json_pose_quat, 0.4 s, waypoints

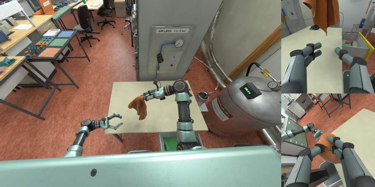R 460 -39 1140, 12 82 -55, 82 -40 -42, 0, tips 0 -8 145, 12 4 148, -12 0 146. L 391 142 924, 20 -96 -20, -98 -19 -5, 34, tips 0 26 145, 12 -25 146, -12 -25 146. Base. Head -3 55. Camera 125 -3 1666, 57 -3 -82, -5 -100 0
{"right": {"position": [0.460, -0.039, 1.140], "rotation": [0.392, -0.793, -0.385, -0.264], "gripper": 0.000, "thumb": [0.000, -0.008, 0.145], "index": [0.012, 0.004, 0.148], "middle": [-0.012, 0.000, 0.146]}, "left": {"position": [0.391, 0.142, 0.924], "rotation": [0.387, 0.588, -0.504, 0.500], "gripper": 0.034, "thumb": [0.000, 0.026, 0.145], "index": [0.012, -0.025, 0.146], "middle": [-0.012, -0.025, 0.146]}, "base": [0.000, 0.000, 0.000], "head": [-0.051, 0.960]}

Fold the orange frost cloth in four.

{"right": {"position": [0.462, -0.028, 1.141], "rotation": [0.434, -0.813, -0.310, -0.235], "thumb": [0.000, 0.016, 0.131], "index": [0.012, -0.019, 0.135], "middle": [-0.012, -0.016, 0.137]}, "left": {"position": [0.392, 0.136, 0.911], "rotation": [0.402, 0.589, -0.473, 0.517], "middle": [-0.012, -0.026, 0.147]}, "base": [0.000, 0.000, -0.001], "head": [-0.053, 0.961]}
